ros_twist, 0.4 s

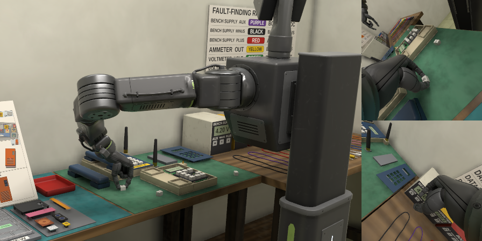R 426 -282 167, 1 0 -100, 99 17 1, 12, tips 13 22 105, 13 57 106, 6 36 62, -8 34 56, -18 33 50. L 402 262 16, 0 0 -100, 20 98 0, 6, tips 13 -26 105, 13 -52 106, 5 -37 62, -9 -34 55, -18 -33 50. Base. Camera -717 1120 526, 70 -68 -21, -69 -72 5

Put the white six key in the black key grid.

right_twist: {linear: {x: 0.000, y: 0.000, z: 0.000}, angular: {x: 0.00, y: 0.00, z: 0.00}}
right_gripper: {position: 0.011}
right_thumb: {thumb_x: 0.000, thumb_y: 0.000, thumb_z: 0.000}
right_index: {index_x: 0.000, index_y: 0.000, index_z: 0.000}
right_middle: {middle_x: 0.000, middle_y: 0.000, middle_z: 0.000}
right_ring: {ring_x: 0.000, ring_y: 0.000, ring_z: 0.000}
right_little: {little_x: 0.000, little_y: 0.000, little_z: 0.000}
left_twist: {linear: {x: -0.005, y: -0.013, z: 0.068}, angular: {x: 0.00, y: 0.00, z: 0.00}}
left_gripper: {position: 0.000}
left_thumb: {thumb_x: 0.000, thumb_y: -0.007, thumb_z: 0.000}
left_index: {index_x: 0.000, index_y: 0.003, index_z: 0.000}
left_middle: {middle_x: 0.000, middle_y: 0.000, middle_z: -0.007}
left_ring: {ring_x: 0.000, ring_y: 0.000, ring_z: -0.006}
left_little: {little_x: 0.000, little_y: 0.000, little_z: -0.006}
cmd_vel: {linear: {x: 0.000, y: 0.000}, angular: {z: 0.000}}
